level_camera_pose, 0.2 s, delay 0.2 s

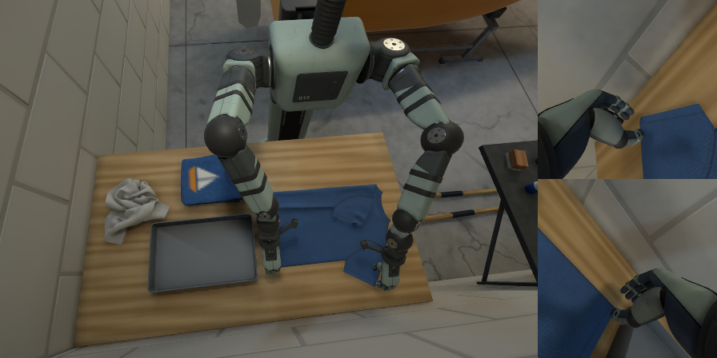R 45 912 50, 0 100 -1, 11 -1 -99, 29, tips 12 19 104, 18 60 106, 3 60 105, -10 61 102. L 389 914 3, -1 100 0, -11 0 99, 29, tips 13 -19 104, 18 -60 105, 4 -60 105, -10 -60 102. Base. Camera 982, 3 94 35, 100 -3 0
R511728262500600499511499401029t500500500i500500500m500500500r500500500 L597729251499600500489500599029t500500500i500500500m500500500r500500500 B500500500

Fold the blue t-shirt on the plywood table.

R511729262500600500511500401029 L597729250499600500489500599029t500501500
